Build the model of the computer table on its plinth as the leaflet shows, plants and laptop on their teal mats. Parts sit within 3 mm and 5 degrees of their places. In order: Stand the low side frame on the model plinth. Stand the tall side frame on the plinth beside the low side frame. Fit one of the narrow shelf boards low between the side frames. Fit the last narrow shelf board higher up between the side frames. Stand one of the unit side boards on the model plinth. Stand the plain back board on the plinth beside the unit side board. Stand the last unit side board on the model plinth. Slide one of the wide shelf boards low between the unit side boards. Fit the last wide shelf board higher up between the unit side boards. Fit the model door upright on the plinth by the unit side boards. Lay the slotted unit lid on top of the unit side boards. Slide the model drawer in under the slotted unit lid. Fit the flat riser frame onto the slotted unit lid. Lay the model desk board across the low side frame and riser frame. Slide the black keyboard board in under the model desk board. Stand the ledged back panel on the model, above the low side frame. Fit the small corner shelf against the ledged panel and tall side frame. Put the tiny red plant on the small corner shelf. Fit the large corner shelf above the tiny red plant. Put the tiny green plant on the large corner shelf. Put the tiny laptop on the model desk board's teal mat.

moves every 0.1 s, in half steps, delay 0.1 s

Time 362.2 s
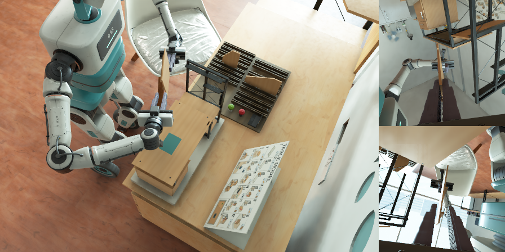C562 R483787438510534594401507508023e404760356 L488809486489468406599495491004e466784603

R492508502506504510500 L491504482
R498502500
hold
hold
R501504516 L500500500500500500500
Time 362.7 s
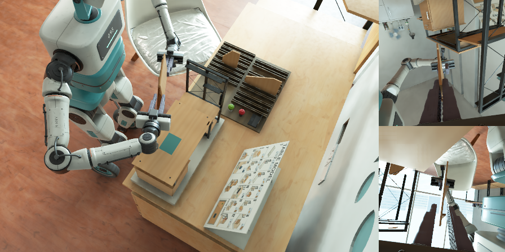C562 R481788439511531595401500511023e402761356 L486809483489469406599499489004e466786601

R503510534500500498500
R504516550
R506520558
R506518554
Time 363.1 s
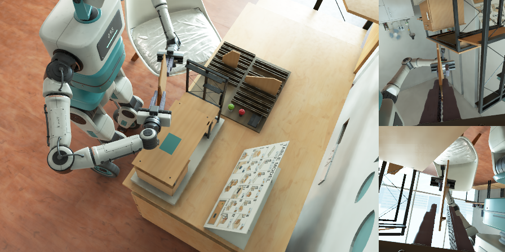C562 R482790445511531595401501511023e404763356 L486810483489469405599499489004e466786601

R504514544e522506507
R503510528
R501504514
R500502506
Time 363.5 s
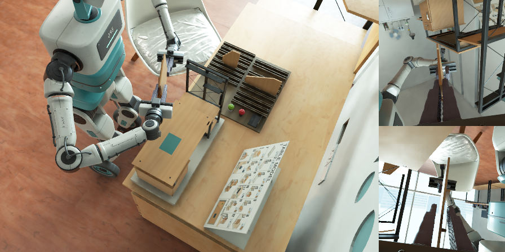C562 R483794455511531595401501511023e409765358 L486810483489469405599499489004e466786601

hold
R500500500
R500500500500500500478
hold
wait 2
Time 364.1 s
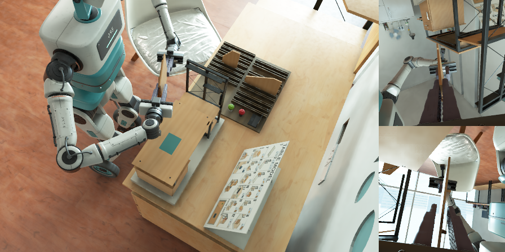C562 R483794456511531595401501511022e409766358 L486810483489469405599499489004e466786601

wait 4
L500500500500500500518
hold
hold
hold
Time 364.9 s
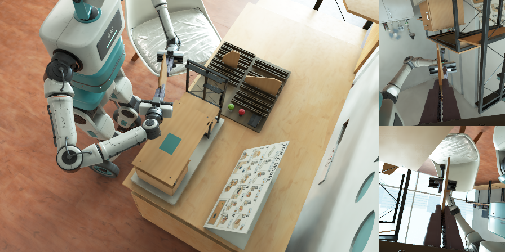C562 R483794456511530595401501511004e409766358 L486810483489469405599499489004e466786601

hold
hold
L500502508
L501506520
L504512536
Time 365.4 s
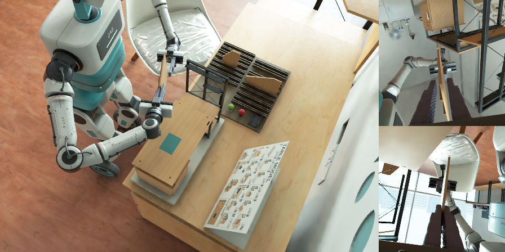C562 R483794456511531595401501511004e409766358 L486810483489469405599499489022e466786601

L508518554
L509516562496502508500
L512508559491504520500
R502492492500502500500 L514496545488508536500
